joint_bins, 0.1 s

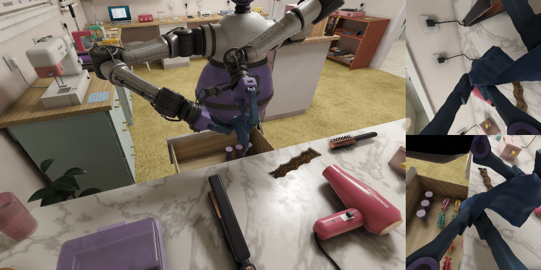R joints 88 67 -98 107 139 -48 -75, 467 -196 304, 7 83 -55, 100 -4 7, 2. L joints 119 -17 -116 86 62 -72 -147, 530 -145 366, 85 -2 -53, -53 -15 -84, 2. Torso joints 132. Camera 971 -383 694, -78 16 -61, 23 97 -3

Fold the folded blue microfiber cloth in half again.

128 128 128 128 128 128 128 0 128 128 128 128 128 128 128 7 128
